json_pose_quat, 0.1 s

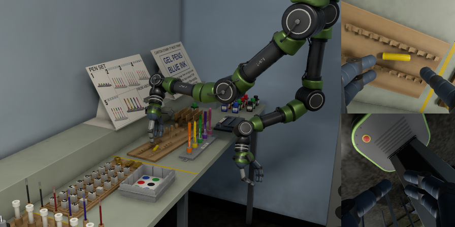R 249 43 735, -50 -6 -87, -44 -84 32, 17, tips 0 -18 145, 12 16 147, -12 16 147. L 668 195 928, 0 1 -100, -16 99 1, 61, tips 0 40 145, 12 -39 147, -12 -38 146. Base. Camera -111 1621 1545, 42 -86 -30, -90 -44 0
{"right": {"position": [0.249, 0.043, 0.735], "rotation": [0.101, 0.928, -0.266, -0.239], "gripper": 0.017, "thumb": [0.000, -0.018, 0.145], "index": [0.012, 0.016, 0.147], "middle": [-0.012, 0.016, 0.147]}, "left": {"position": [0.668, 0.195, 0.928], "rotation": [0.001, 0.079, -0.997, -0.003], "gripper": 0.061, "thumb": [0.000, 0.040, 0.145], "index": [0.012, -0.039, 0.147], "middle": [-0.012, -0.038, 0.146]}, "base": [0.000, 0.000, 0.000]}

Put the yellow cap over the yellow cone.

{"right": {"position": [0.250, 0.043, 0.735], "middle": [-0.012, 0.016, 0.146]}, "left": {"position": [0.669, 0.193, 0.903], "rotation": [-0.001, 0.066, -0.998, 0.004], "gripper": 0.057, "thumb": [0.000, 0.038, 0.145], "index": [0.012, -0.036, 0.147], "middle": [-0.012, -0.037, 0.146]}}
